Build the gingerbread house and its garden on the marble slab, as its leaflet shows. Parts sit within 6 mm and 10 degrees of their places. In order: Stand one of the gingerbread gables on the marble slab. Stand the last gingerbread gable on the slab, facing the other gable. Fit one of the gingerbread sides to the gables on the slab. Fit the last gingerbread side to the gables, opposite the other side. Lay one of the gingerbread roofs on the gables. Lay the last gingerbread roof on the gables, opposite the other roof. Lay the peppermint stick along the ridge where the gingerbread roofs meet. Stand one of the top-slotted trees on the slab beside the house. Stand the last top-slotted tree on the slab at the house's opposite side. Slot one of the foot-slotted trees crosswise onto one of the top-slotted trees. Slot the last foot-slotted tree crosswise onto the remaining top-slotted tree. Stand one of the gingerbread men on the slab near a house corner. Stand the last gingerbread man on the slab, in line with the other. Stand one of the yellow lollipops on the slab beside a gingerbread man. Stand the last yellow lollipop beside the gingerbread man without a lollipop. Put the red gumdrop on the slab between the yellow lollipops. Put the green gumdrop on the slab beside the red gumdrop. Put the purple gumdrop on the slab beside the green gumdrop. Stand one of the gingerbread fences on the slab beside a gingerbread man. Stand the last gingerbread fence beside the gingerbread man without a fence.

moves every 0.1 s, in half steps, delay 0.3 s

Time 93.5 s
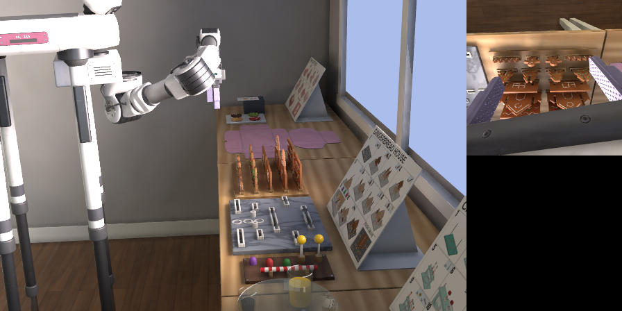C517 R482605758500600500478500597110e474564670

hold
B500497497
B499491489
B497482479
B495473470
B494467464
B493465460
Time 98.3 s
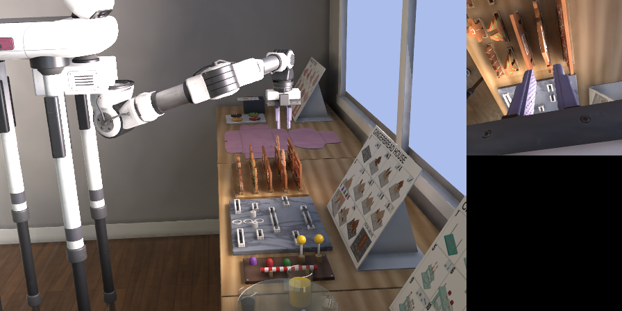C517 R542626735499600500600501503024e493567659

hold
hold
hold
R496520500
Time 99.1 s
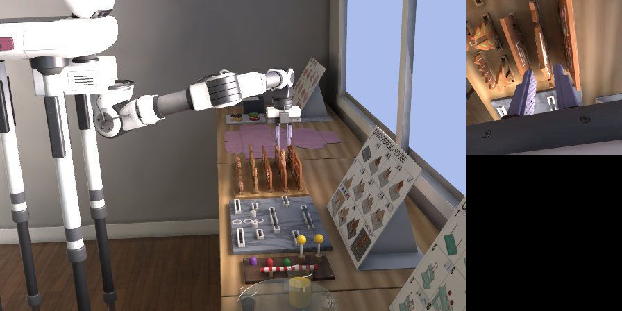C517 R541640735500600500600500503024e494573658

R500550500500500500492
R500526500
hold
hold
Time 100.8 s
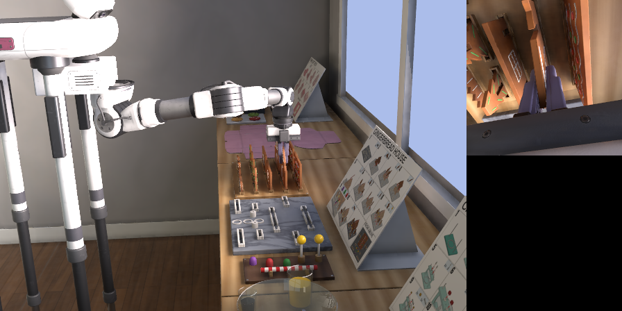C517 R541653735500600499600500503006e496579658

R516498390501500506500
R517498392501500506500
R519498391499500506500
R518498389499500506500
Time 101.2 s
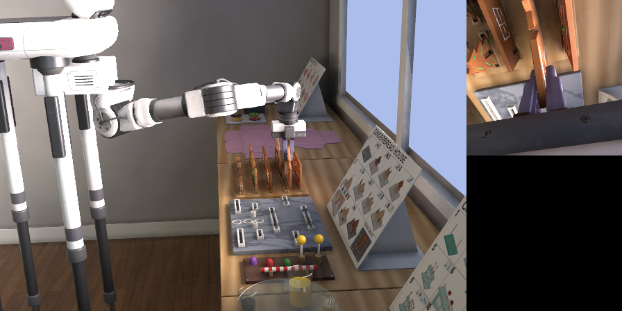C517 R544647717497600500600503503006e491577646

R518498389501500506500
R518498389501500506500
R519498391
R519500393498500504500
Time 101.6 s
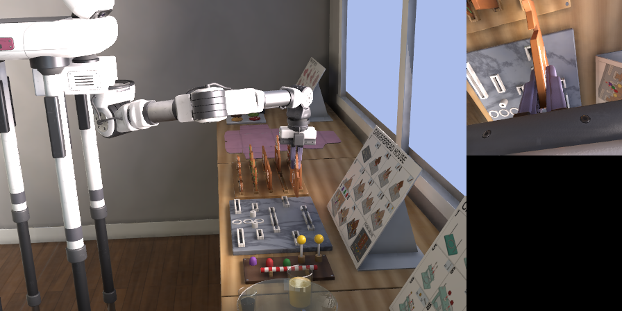C517 R548646693492600500600508503006e484578634

R515504398499500506500
R514512408
R510526441500500502500
R505534473
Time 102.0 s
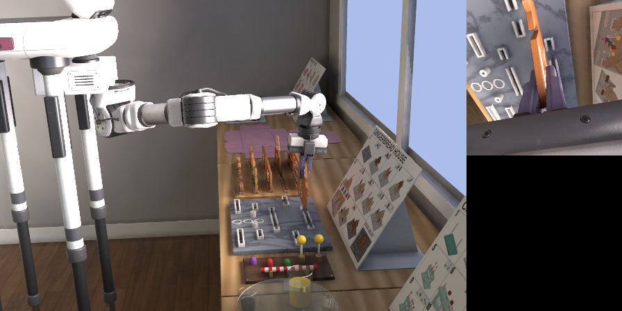C517 R552646670489599500599511503006e479579627

R503522494
R500508498
hold
hold
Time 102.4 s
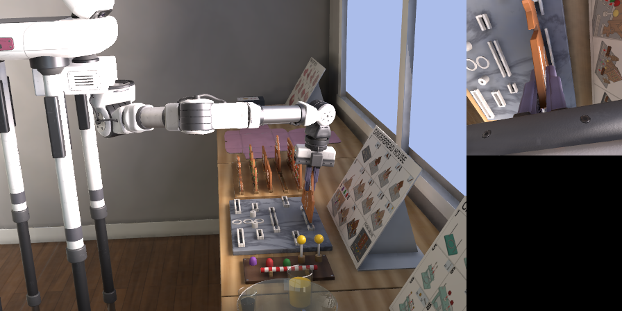C517 R554651656486599501599514503006e478583624

R502504502498500500500
R502508504498498502500
R502508502498498502500
R500506500
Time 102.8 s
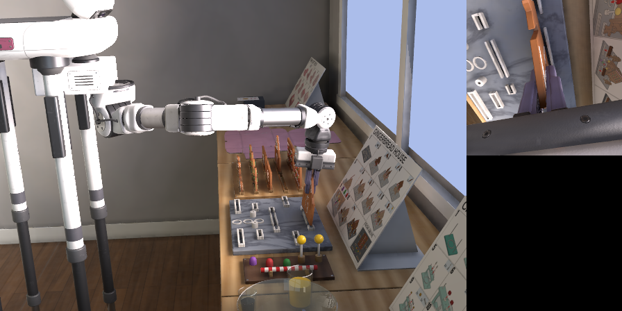C517 R554652656486599501599514503006e478583624

R502504500
hold
R504502502500500498500
R502504502500500496500
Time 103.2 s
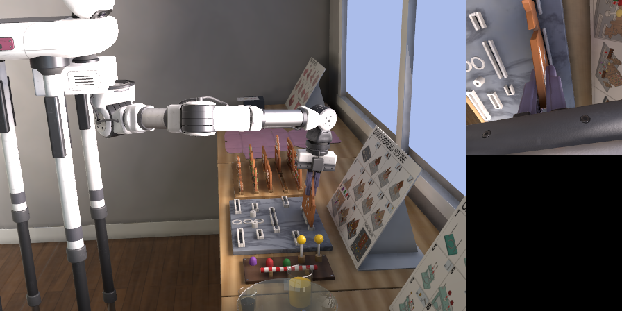C517 R554654656485599499599515504006e479584625

R498506500501500490500
R494510499500500482500
R490514499500500480500
R490510501500500480500
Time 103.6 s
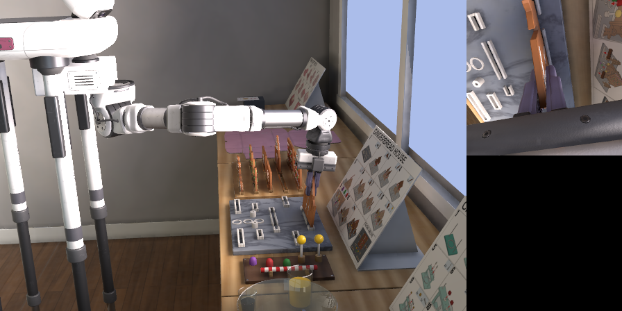C517 R555654656486599499599514503006e479584625

R494504501
hold
hold
R500502500500500500515
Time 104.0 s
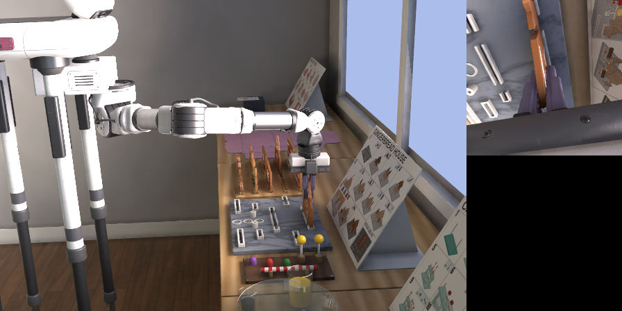C517 R553656656499600499600501503006e472583618

hold
hold
hold
hold
hold
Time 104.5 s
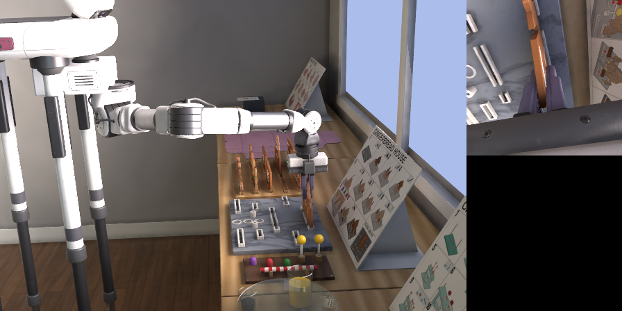C517 R552656656501600500600499503006e471583618

R500496500
R500480500
R500456500
R500428500
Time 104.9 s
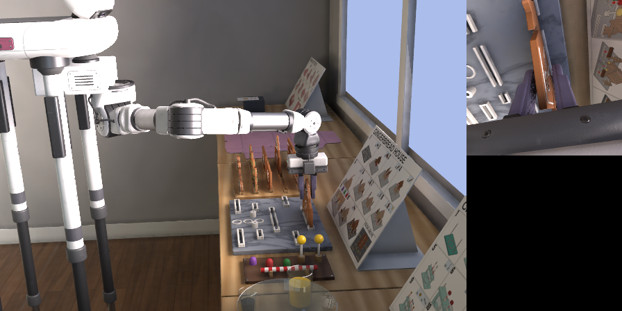C517 R552656656501600500600499503021e471583618

R498408504
R497408525
R494420553500500500503
R491452583
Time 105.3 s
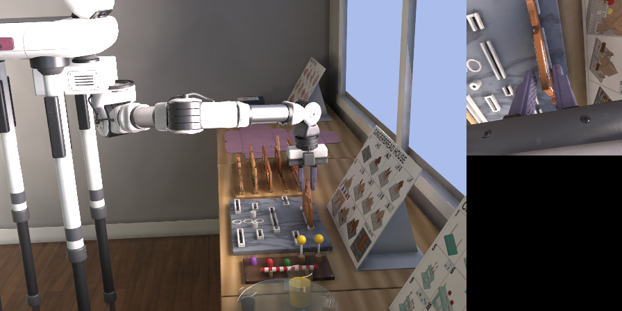C517 R552647656501600500600499503021e470579618

R491484602
R490500610
R490502610
R488500612
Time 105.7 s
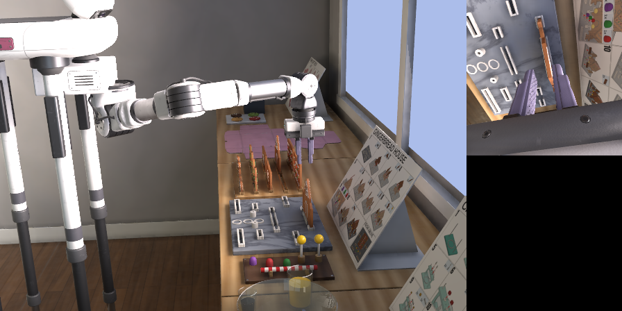C517 R551631666501600499600499503021e472570622

R488500612
R490502610500500502500
R490504610
R490502610
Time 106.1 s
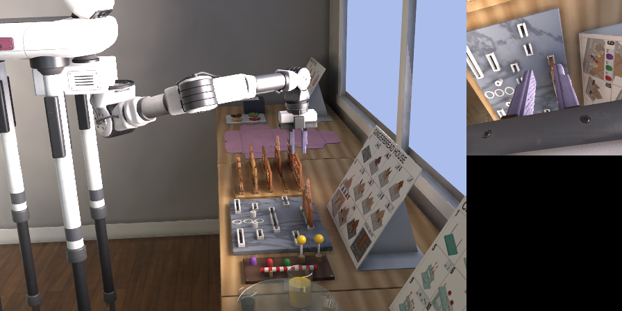C517 R549631690501600499600499503024e480569632

R488502610e534494571
R488502610
R490502612
R490502612
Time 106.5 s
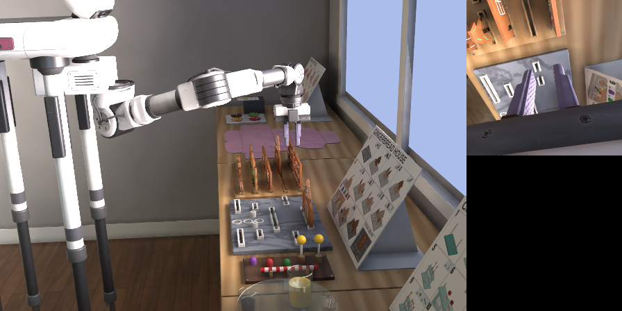C517 R547631714500600499600500503024e488569645

R488500610
R488500610
R490502610502500500500
R490502610
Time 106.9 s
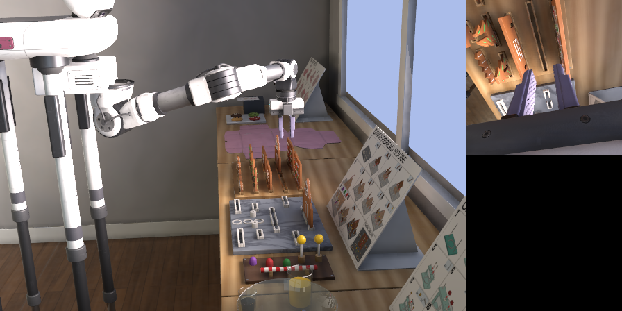C517 R544632738500600499600500503024e495569663

R490502610
R489508604500500500500
R490518592
R494528559
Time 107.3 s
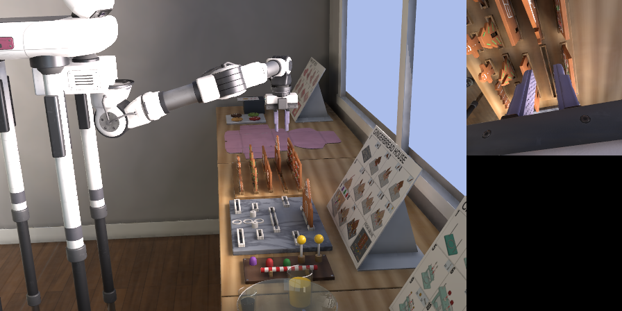C517 R542632762500600499600500503024e498571683

R499532526
R501522506
R500508500
hold
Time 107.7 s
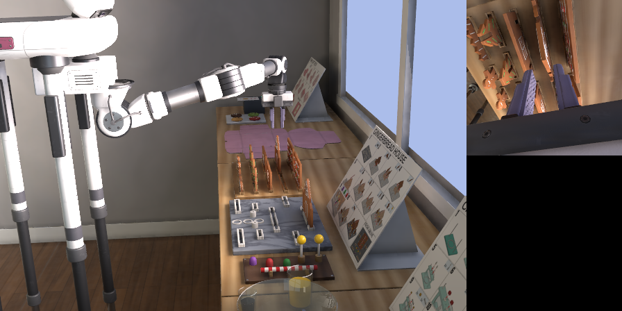C517 R540636781500600499600500503024e497575701

hold
R500518500
R502540498
R502564498
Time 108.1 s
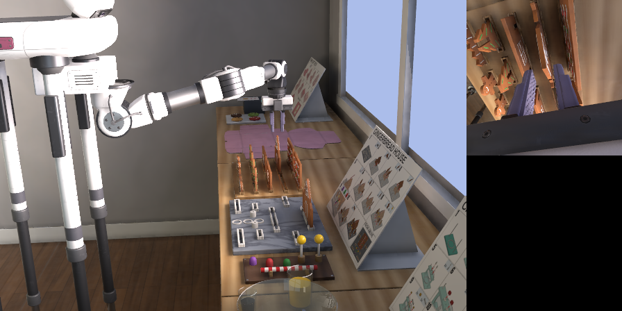C517 R540639781500600499600500503024e497577702

R502576500
R500566500
R500546500500500500492
R500524500
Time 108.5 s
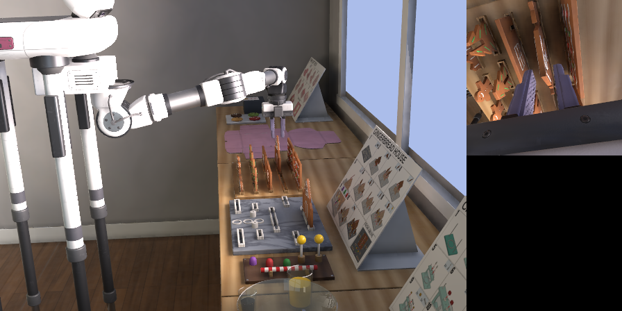C517 R540646781500600499600500503024e498580701

hold
R500502500
R500500500500500500493
hold
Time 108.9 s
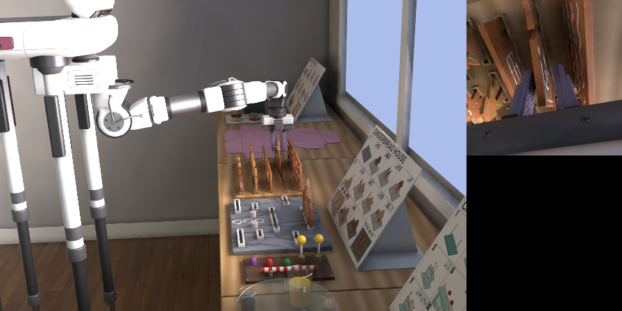C517 R540657781500600499600500503024e499586702

R500500500500500500497
hold
R500500500500500500497
hold
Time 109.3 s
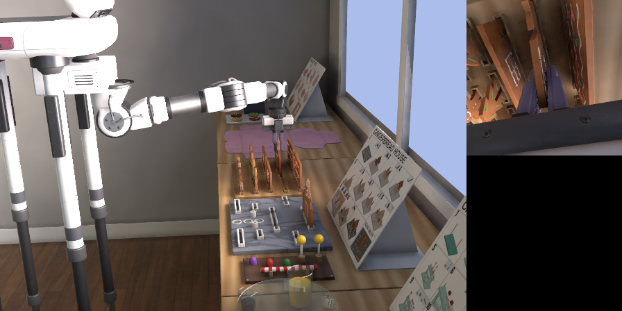C517 R540657781500600499600500503009e499586702

hold
R500480500
R500456498
R499426488
R497410472
R496416446500500502500
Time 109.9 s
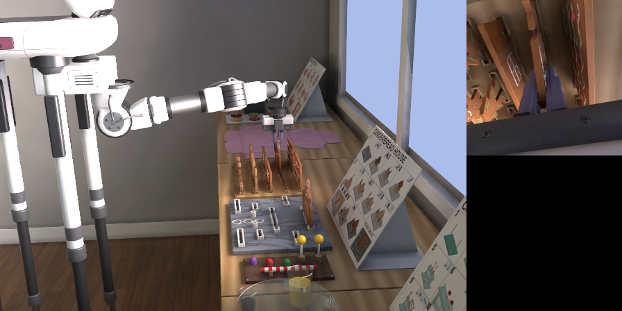C517 R540656781500600499600500503006e499585702

R494434422
R492460402500500504500
R490482392500500504500
R492496388498500504500
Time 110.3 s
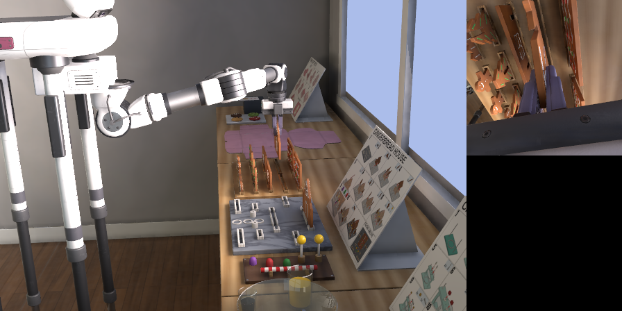C517 R539639775500600499600500503006e498576695

R490500388498500504500
R490502388499500506500e475488402
R492502386e472488408
R492502388498500504500
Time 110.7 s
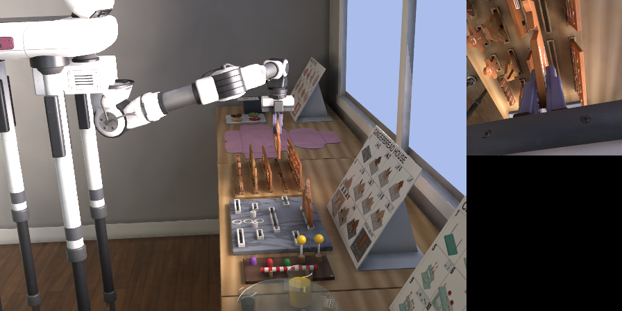C517 R538633753498600499600502503006e497571673

R490502388498500504500
R490502388499500506500
R490500388
R492500388500500504500
